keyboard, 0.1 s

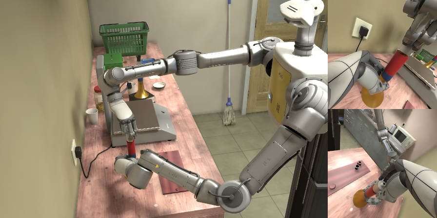R -170 719 1088, 1 100 3, 52 2 -85, 33, tips 14 26 134, 26 75 135, 7 74 136, -11 43 71. L -174 853 1091, 22 46 86, 97 0 -25, 24, tips 14 -25 134, 24 -64 136, 7 -66 135, -11 -64 131. Base. Camera 941, -2 49 87, 100 4 0

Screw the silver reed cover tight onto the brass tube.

R> d1 r1 x9 thumb 0 2 0 index 0 -2 0 middle 0 -3 0 L> x15
